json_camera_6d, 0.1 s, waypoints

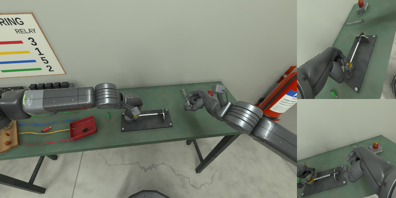R 150 16 544, -71 24 66, 37 -67 64, 5, tips 17 33 106, 18 62 108, 7 44 74, -10 41 66, -21 39 59. L -62 71 600, 0 70 72, -56 60 -58, 0, tips 17 -37 105, 19 -58 107, 7 -44 67, -10 -40 59, -21 -41 54. Head 2 45. Camera 1405, 0 -69 -72
{"right": {"position": [0.150, 0.016, 0.544], "rotation": [-0.599, -0.700, -0.387, 0.371, -0.672, 0.641], "gripper": 0.005, "thumb": [0.017, 0.033, 0.106], "index": [0.018, 0.062, 0.108], "middle": [0.007, 0.044, 0.074], "ring": [-0.010, 0.041, 0.066], "little": [-0.021, 0.039, 0.059]}, "left": {"position": [-0.062, 0.071, 0.600], "rotation": [0.831, 0.398, -0.389, -0.556, 0.597, -0.578], "gripper": 0.000, "thumb": [0.017, -0.037, 0.105], "index": [0.019, -0.058, 0.107], "middle": [0.007, -0.044, 0.067], "ring": [-0.010, -0.040, 0.059], "little": [-0.021, -0.041, 0.054]}, "head": [0.031, 0.779]}

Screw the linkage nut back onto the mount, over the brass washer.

{"right": {"position": [0.151, 0.017, 0.544], "rotation": [-0.598, -0.699, -0.392, 0.367, -0.674, 0.641], "gripper": 0.004, "thumb": [0.017, 0.033, 0.106], "index": [0.018, 0.060, 0.106], "middle": [0.006, 0.044, 0.075], "ring": [-0.010, 0.041, 0.066], "little": [-0.021, 0.039, 0.058]}, "left": {"position": [-0.061, 0.070, 0.600], "rotation": [0.605, 0.571, -0.556, -0.796, 0.442, -0.413], "gripper": 0.000, "thumb": [0.020, -0.051, 0.097], "index": [0.022, -0.043, 0.098], "middle": [0.007, -0.044, 0.064], "ring": [-0.010, -0.041, 0.056], "little": [-0.021, -0.041, 0.052]}, "head": [0.030, 0.778]}
